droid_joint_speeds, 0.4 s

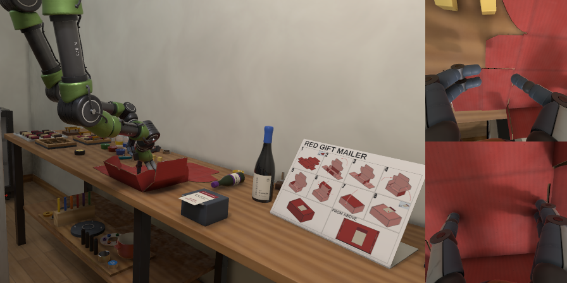R joints -19 3 75 40 -60 85, 496 -27 17, 24 -1 -97, 6 -100 2, 126, tips 0 -76 145, 12 74 146, -12 76 146. L joints 8 18 62 47 -86 79, 566 191 59, 3 -12 -99, 6 -99 12, 46, tips 0 32 130, 12 -31 130, -12 -31 131. Torso joints 792. Base. Camera -256 -1222 463, 67 72 -19, 74 -67 7

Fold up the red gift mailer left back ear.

[0.00, 0.00, 0.00, 0.00, 0.00, 0.00, 0.06, 0.000, 0.000, 0.000, 0.000, 0.000, 0.000, 0.000, -0.003, 0.000, 0.00, 0.01, -0.02, 0.00, 0.01, -0.01, 0.64, 0.000, 0.000, 0.000, 0.000, 0.000, 0.000, 0.000, 0.000, 0.000, 0.000, 0.000, 0.000, 0.000]
